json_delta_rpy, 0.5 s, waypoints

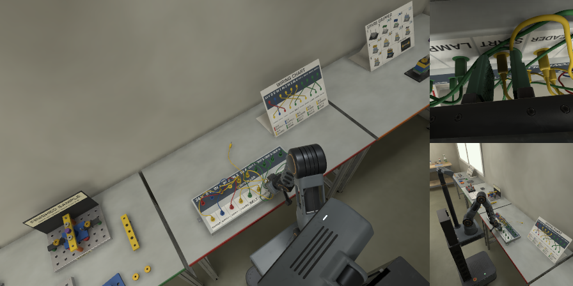R 400 -102 68, 49 6 -87, -11 99 0, 24. Base. Camera -36 319 1287, 55 -22 -81, -54 -83 -13

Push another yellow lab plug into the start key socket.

{"arm": {"position": {"x": 16.5, "y": -8.7, "z": 25.6}, "rotation": {"roll": -1.6, "pitch": -4.0, "yaw": -0.2}, "grip": 0.34}}
